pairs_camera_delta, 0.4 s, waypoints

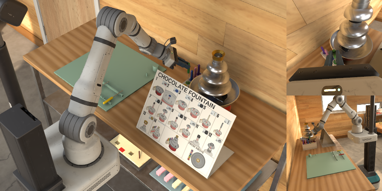R 209 -144 1885, 84 37 39, 4 69 -73, 11. Base. Camera 1384, -3 -73 -68

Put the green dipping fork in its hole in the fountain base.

position x=+1 y=+22 z=+21 grip=-11
